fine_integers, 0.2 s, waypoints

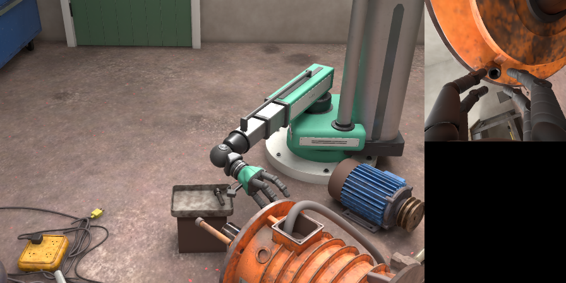R 231 748 296, -72 67 -19, -2 -29 -96, 34, tips 19 -22 147, 18 28 147, -18 22 147, -18 -22 146. Camera 349 1907 1184, 6 -86 -51, -100 -6 -1
23137,74805,29636,-17449,-5292,7560,3413,1877,-2178,14680,1842,2834,14697,-1842,2188,14689,-1842,-2164,14636

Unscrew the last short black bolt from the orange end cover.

23301,75161,30372,-18653,-988,11061,2822,1882,-2171,14682,1842,2224,14688,-1842,2164,14662,-1842,-2131,14613
